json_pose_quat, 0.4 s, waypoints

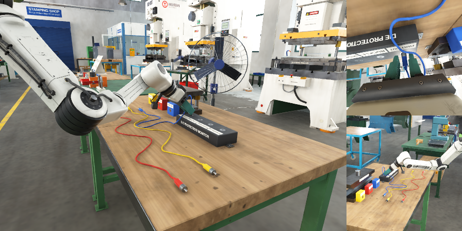R 926 -173 69, 68 -20 -70, 29 96 1, 26. Base. Camera 248 -726 295, 70 66 -28, 69 -72 1
{"arm": {"position": [0.926, -0.173, 0.069], "rotation": [0.382, 0.138, 0.912, -0.053], "gripper": 0.026}, "base": [0.000, 0.000, 0.000]}

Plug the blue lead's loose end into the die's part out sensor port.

{"arm": {"position": [0.874, -0.138, 0.084], "rotation": [0.383, -0.073, 0.917, -0.084]}}
